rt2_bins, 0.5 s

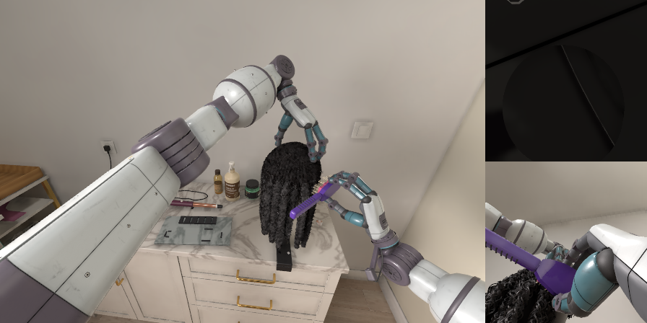R 679 -210 379, 70 71 7, -4 -6 100, 53, tips 22 20 153, 30 93 154, 6 94 154. L 783 -105 461, 1 1 -100, 64 77 1, 119, tips 20 15 150, 30 -127 154, 5 -130 154. Base. Head 6 29. Camera 149 10 751, 88 9 -48, 10 -100 0

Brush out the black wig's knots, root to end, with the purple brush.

0 129 129 107 152 104 125 173 128 128 128 128 128 128 128 128 128 128 128 128 128 128 128 24 129 128 128 128 128 128 128 128 128 128 128 128 128 128
